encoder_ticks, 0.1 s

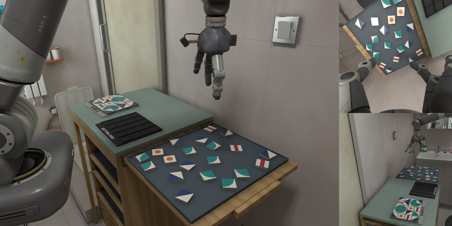R joints -2 23 16 86 -30 86 -85, 610 146 1096, -1 3 -100, 20 98 3, 92, tips 0 -65 176, 30 124 157, 0 50 178, -30 124 157. Torso joints 725. Base. Camera 285 -550 1341, 23 88 -41, 96 -27 -3
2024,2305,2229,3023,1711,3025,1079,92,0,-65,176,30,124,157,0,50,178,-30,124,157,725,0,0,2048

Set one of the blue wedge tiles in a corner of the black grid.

2036,2321,2223,3010,1716,3011,1075,73,0,-56,176,30,124,157,0,38,166,-30,125,157,725,0,0,2048
